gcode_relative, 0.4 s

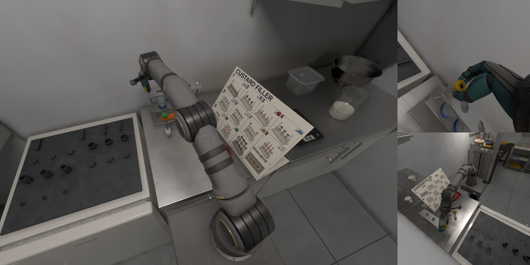R 706 143 199, 7 2 -100, 98 19 7, 25, tips 13 21 104, 19 58 105, 5 59 105. Base. Head -19 52. Camera 12 134 690, 59 -21 -78, -33 -94 0

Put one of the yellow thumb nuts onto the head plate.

G91 G1 X1.6 Y0.7 Z-0.4 A0.3 B-0.6 C0.0 S10.3
